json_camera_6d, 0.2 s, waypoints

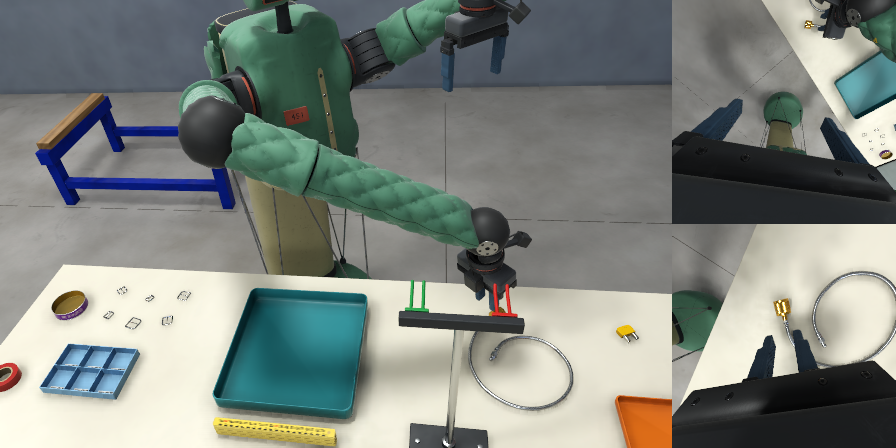R 314 156 1092, 23 68 69, 59 48 -66, 26. L 264 -287 1016, 9 77 63, -86 38 -34, 110. Camera 930, -9 -77 -63
{"right": {"position": [0.314, 0.156, 1.092], "rotation": [0.779, -0.555, 0.292, 0.585, 0.475, -0.657], "gripper": 0.026}, "left": {"position": [0.264, -0.287, 1.016], "rotation": [0.504, 0.515, -0.693, -0.859, 0.381, -0.342], "gripper": 0.110}}

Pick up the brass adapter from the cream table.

{"right": {"position": [0.315, 0.157, 1.092], "rotation": [0.773, -0.560, 0.298, 0.593, 0.470, -0.654], "gripper": 0.026}, "left": {"position": [0.264, -0.288, 1.016], "rotation": [0.504, 0.514, -0.694, -0.859, 0.381, -0.341], "gripper": 0.110}}
